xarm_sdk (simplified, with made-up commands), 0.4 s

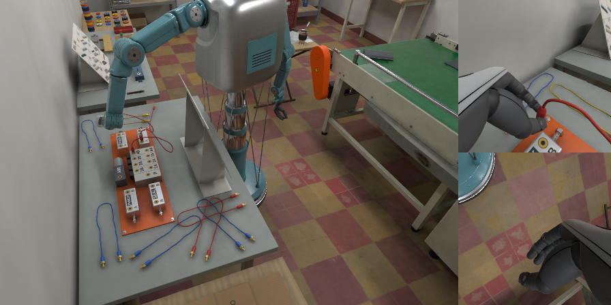R -21 -416 604, -68 -22 -70, 73 -11 -67, 25, tips 15 27 124, 21 67 125, 4 67 126. L 163 634 915, 45 -49 -75, -73 -68 0, 3, tips 11 -33 124, 16 -56 125, 7 -45 64. Base. Camera -1094 948 1795, 57 -48 -67, -63 -78 2
right.set_servo_cartesian([-21.1, -415.7, 603.9, -136.1, 13.6, 94.3])
right.set_gripper_position(221)
right.move_thumb(15.1, 26.8, 124.1)
right.move_index(21.1, 66.5, 125.2)
right.move_middle(4.2, 67.2, 125.6)
left.set_servo_cartesian([163.3, 634.3, 915.1, 180.0, -41.5, -47.2])
left.set_gripper_position(26)
left.move_thumb(11.5, -32.5, 123.7)
left.move_index(16.2, -56.5, 125.4)
left.move_middle(6.9, -44.6, 64.0)
base.move(0.0, 0.0, 0.0)

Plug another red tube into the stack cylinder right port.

right.set_gripper_position(224)
right.move_thumb(15.2, 26.7, 124.2)
right.move_index(21.0, 66.7, 125.3)
right.move_middle(4.2, 67.4, 125.0)
left.set_servo_cartesian([157.7, 632.0, 904.9, 179.3, -47.1, -36.4])
left.set_gripper_position(5)
left.move_thumb(13.8, -39.1, 122.0)
left.move_index(17.2, -49.9, 123.4)
left.move_middle(6.8, -44.5, 64.6)
